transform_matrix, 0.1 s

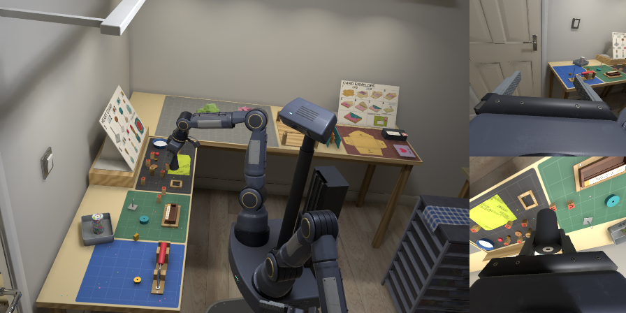R 388 -469 201, 21 -15 -97, 50 87 -3, 43. L 254 474 258, 88 -47 -7, -48 -88 -4, 110. Base. Camera 637 1183 1285, -27 -81 -53, -96 24 12
right matrix: -0.842 0.497 0.211 0.388 0.474 0.868 -0.151 -0.469 -0.258 -0.027 -0.966 0.201; gripper: 0.043
left matrix: 0.042 -0.478 0.877 0.254 -0.072 -0.877 -0.475 0.474 0.997 -0.043 -0.071 0.258; gripper: 0.110
base: 0.000 0.000 0.000

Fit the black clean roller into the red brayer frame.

right matrix: -0.886 0.405 0.226 0.399 0.390 0.914 -0.112 -0.416 -0.252 -0.011 -0.968 0.201; gripper: 0.033
left matrix: 0.041 -0.478 0.877 0.254 -0.072 -0.877 -0.475 0.473 0.997 -0.044 -0.070 0.258
